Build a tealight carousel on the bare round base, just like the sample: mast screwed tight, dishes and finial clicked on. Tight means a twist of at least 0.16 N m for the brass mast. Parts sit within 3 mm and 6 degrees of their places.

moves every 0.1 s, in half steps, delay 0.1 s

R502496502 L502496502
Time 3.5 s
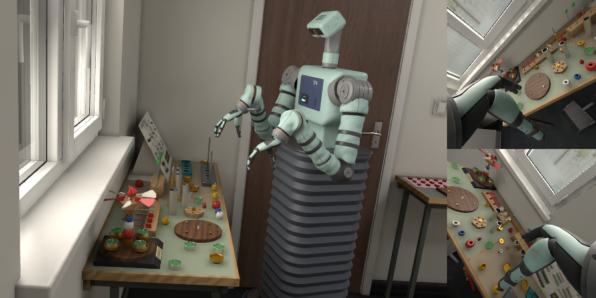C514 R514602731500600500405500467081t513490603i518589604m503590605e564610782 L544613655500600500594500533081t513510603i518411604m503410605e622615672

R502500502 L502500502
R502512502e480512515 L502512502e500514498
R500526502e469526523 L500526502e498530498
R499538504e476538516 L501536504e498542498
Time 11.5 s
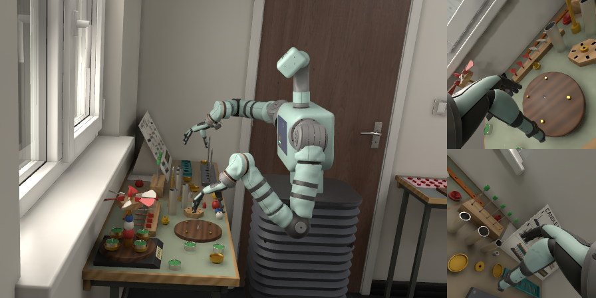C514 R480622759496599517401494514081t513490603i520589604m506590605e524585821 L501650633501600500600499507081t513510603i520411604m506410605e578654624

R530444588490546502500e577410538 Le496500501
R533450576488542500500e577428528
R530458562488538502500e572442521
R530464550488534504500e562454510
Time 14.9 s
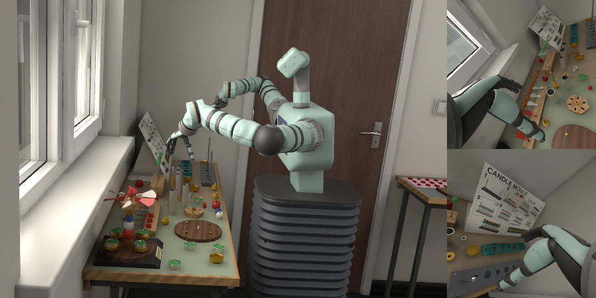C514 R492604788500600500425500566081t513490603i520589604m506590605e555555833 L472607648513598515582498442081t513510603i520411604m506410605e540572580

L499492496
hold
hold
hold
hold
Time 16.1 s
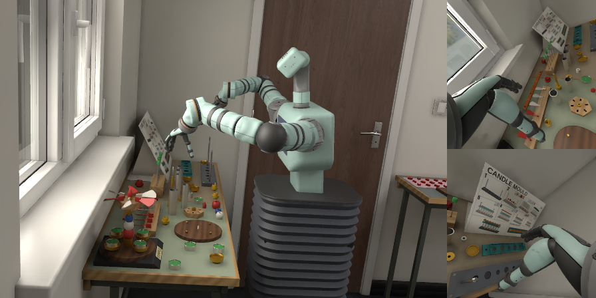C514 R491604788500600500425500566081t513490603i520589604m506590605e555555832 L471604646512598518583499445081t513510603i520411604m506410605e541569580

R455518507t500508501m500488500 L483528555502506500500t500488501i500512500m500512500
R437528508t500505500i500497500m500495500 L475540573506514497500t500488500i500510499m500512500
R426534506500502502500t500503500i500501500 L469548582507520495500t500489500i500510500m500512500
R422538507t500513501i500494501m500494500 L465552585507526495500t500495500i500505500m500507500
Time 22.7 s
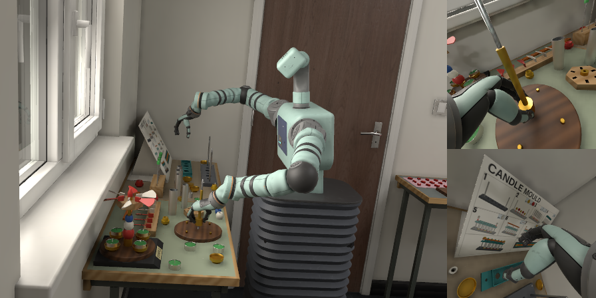C514 R461619791500600500425500566060t513503605i520576605m505576605e534569828 L492662637497590543600500507021t513478604i520445605m505445605e566595571

hold
hold
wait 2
Le509516503
Le513524504
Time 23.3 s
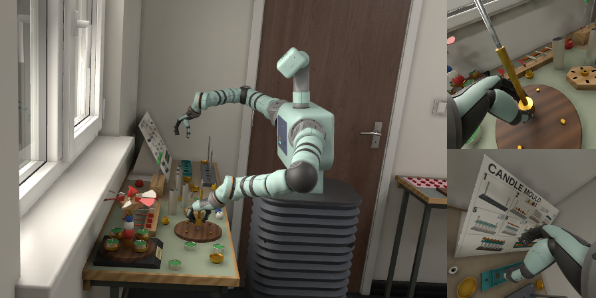C514 R461619791500600500425500566060t513503605i520576605m505576605e534569828 L492662637497590543600500507021t513478604i520445605m505445605e566595571

hold
hold
hold
L502496502
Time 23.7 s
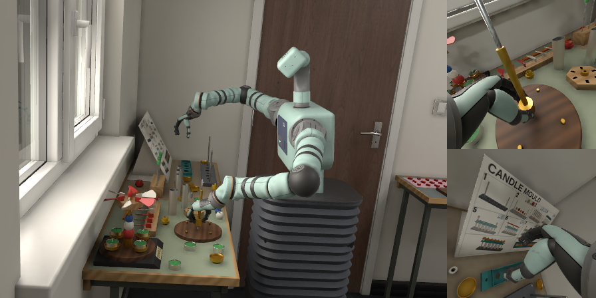C514 R462619791500600500425500566060t513503605i520576605m505576605e534569828 L492662637497590543600500507021t513478604i520445605m505445605e568598572

L503498504502500500500
L503500504504500499500
L504502501504500499500
L504506499
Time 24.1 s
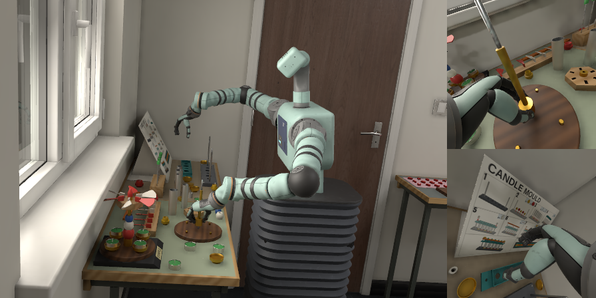C514 R461619791500600500425500566060t513503605i520576605m505576605e534569828 L492662638497590544600499507021t513478604i520445605m505445605e568598572

L502508500
L502508500
L502506500
L502504500
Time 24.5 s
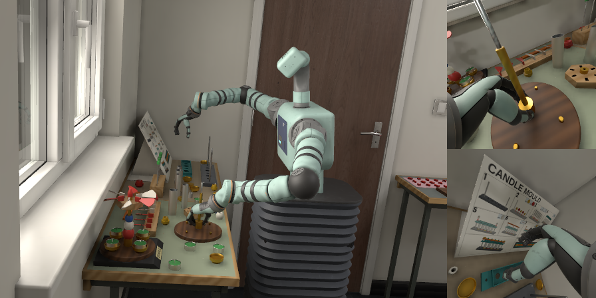C514 R461619791500600500425500566060t513503605i520576605m505576605e534569828 L492665638497589545600499507021t513478604i520445605m505445605e568600572

hold
hold
L502500502500512500500
L500500502500524500500
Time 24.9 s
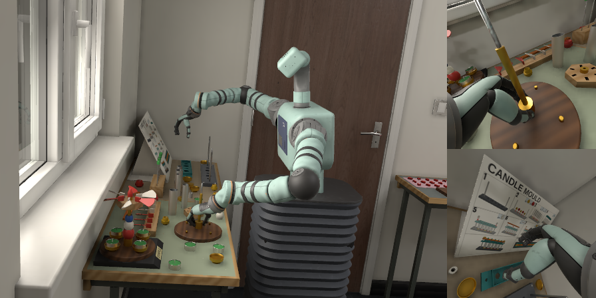C514 R462619791500600500425500566060t513503605i520576605m505576605e534569827 L492665638498589545600499506021t513478604i520445605m505445605e568600572

L500500502500528498500
L500500502500528498500
L500500502500526500500
L500500502500524500500
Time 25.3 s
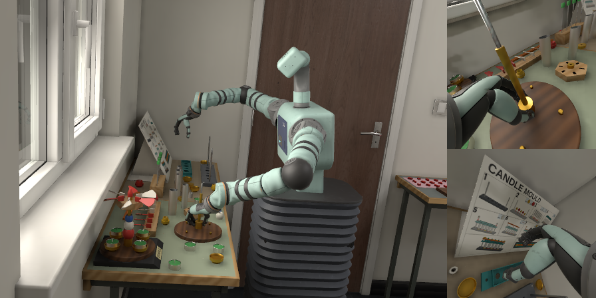C514 R461619791500600500425500566060t513503605i520576605m505576605e534569827 L492665638508589544599499485021t513479604i520445605m505445605e562593572

L500500502500522500500
L502500500500520500500
L502500500498518500500
L500500502498520500500t500482495m500506498
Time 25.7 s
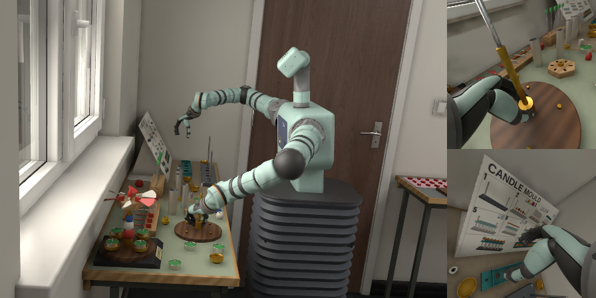C514 R462619791500600500425500566060t513503605i520576605m505576605e534569827 L492665638514589543596499471021t514479605i520445605m505445604e556586573

L500500502500524500500
L500500502500530500500
L500500502500544498500
L498500502500558498500
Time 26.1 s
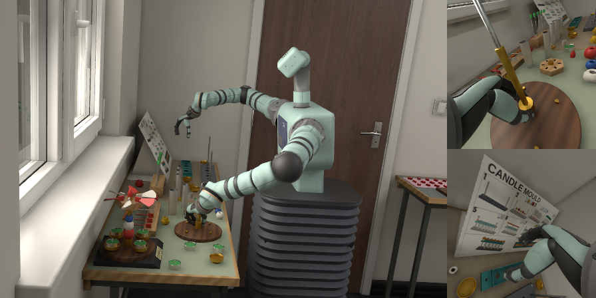C514 R462619791500600500425500566060t513503605i520576605m505576605e534569828 L492665638523590538587499450021t513479605i520445605m505445605e555589574

L499500504502570500500
L499500506502578500500
L499500506500584500500
L501500508500586500500
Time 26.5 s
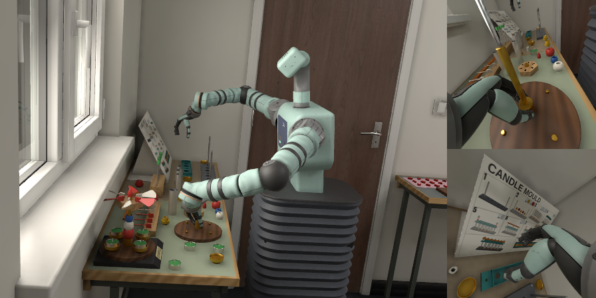C514 R462619791500600500425500566060t513503605i520576605m505576605e534569828 L492665638540589521548499412021t513479605i520445605m505445605e547598579

L501500508500588500500
L503500508500588500500e422508567
L503500508500588500500e428502570
L505500507500588500500e437502571
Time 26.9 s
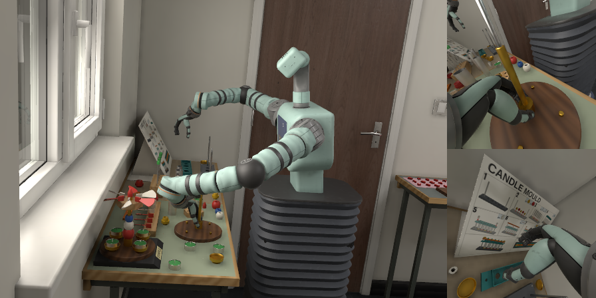C514 R461619791500600500425500566060t513503605i520576605m505576605e534569828 L492665639545589493484500401021t513479605i520445605m505445605e530602592

L507500507500588500500
L507500505498588500500
L507500505498588500500
L509500503500586500500
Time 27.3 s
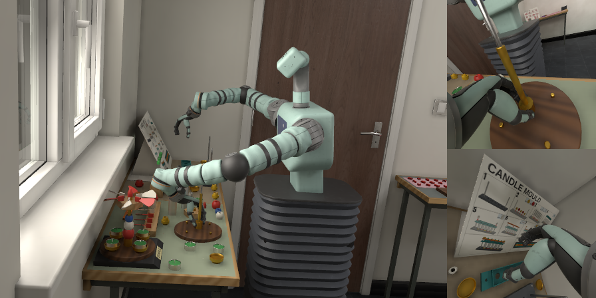C514 R461619791500600500425500566060t513503605i520576605m505576605e534569828 L492665639530589466427499432021t513479605i520445605m505445604e519601605

L509500503500586500500
L508500501500588500500e482492529
L508500501500588500500e481478523
L508500499500588498500t499481494e486478516
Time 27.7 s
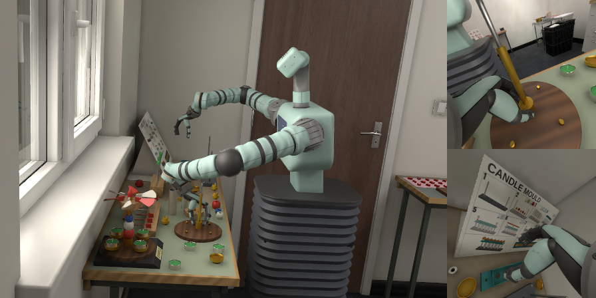C514 R462619791500600500425500566060t513503605i520576605m505576605e534569828 L493665640503589455400499492021t514479605i520445605m505445604e514600612

L508500497500588498500e491484508
L508500497500586500500e496486499
L507500495500582500500e503492491
L507500495500576498500
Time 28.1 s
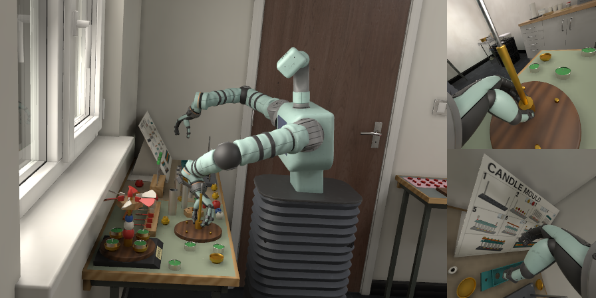C514 R462619791500600500425500566060t513503605i520576605m505576605e534569828 L493665639475589462416499554021t513478604i520444606m505445605e512595613

L506500497500560498500e509506482
L504500497500540500500e506500487
L504500497500522500500
L502500500
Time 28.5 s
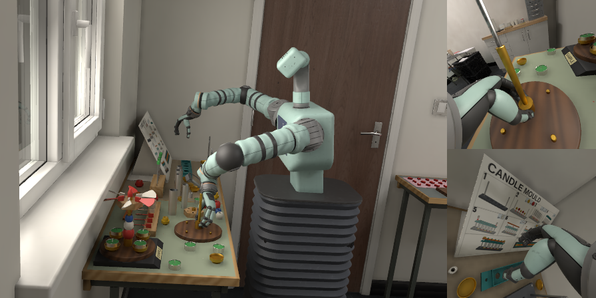C514 R462619791500600500425500566060t513503605i520576605m505576605e534569828 L493665639463589474442500582021t513478604i520444606m505445605e514594610

hold
hold
L502496500
hold
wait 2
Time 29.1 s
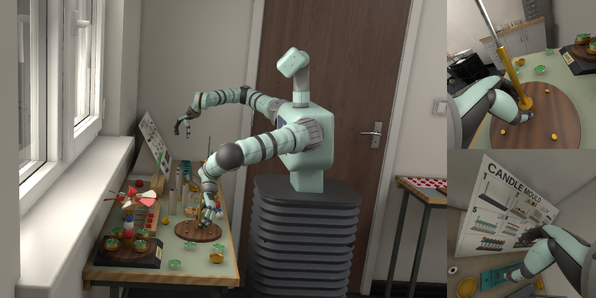C514 R461619791500600500425500566060t513503605i520576605m505576605e534569828 L493665639462589475445500583021t512478604i520444606m505444605e514594609

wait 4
Lt500488497i499508498m500505498
L502500500t500496499i500502499m500502499
L502502500t500501500i500499500m500499500
Lt500501500i500499500m500499500
Lt500502500i499498500m500498500
Lt500502500i500498500m500497500
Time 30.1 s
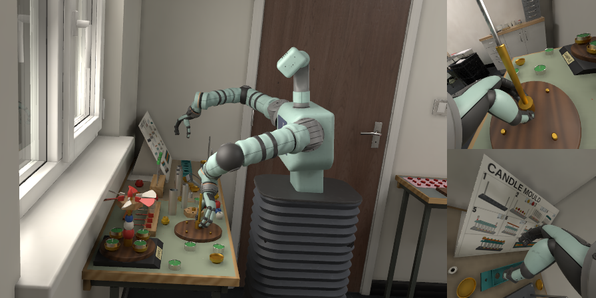C514 R462619791500600500425500566060t513503605i520576605m505576605e534569828 L493666639462589475445500583025t513480604i520442606m506443605e514595610

L502498498t500506500i500493500m500493500
hold
Li500496500m500496500
hold
